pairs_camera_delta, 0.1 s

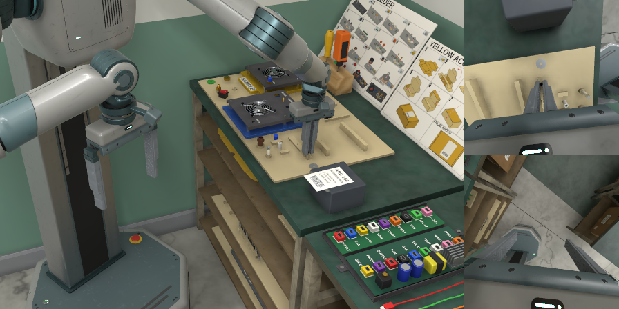R -215 65 1185, -1 82 57, -64 43 -63, 128. L 232 -16 1773, -1 82 57, -93 20 -32, 8. Base. Camera 1027, 1 -82 -57

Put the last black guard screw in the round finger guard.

R: position x=+0 y=+0 z=+0 rotation rx=-0.1 ry=+0.0 rz=+0.0 | L: position x=+0 y=-5 z=-3 grip=-3
